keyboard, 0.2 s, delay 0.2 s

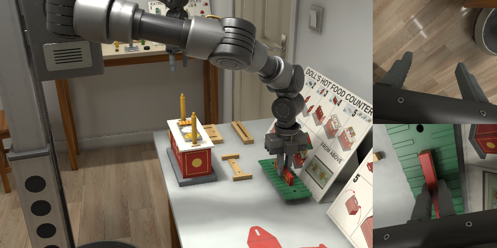R 263 641 1029, 0 100 0, 98 0 19, 11. L -52 510 1705, 0 100 0, -65 0 -76, 68. Base. Camera 691, -2 42 91, 100 4 0

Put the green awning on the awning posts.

R> a21 r34 w10 x11
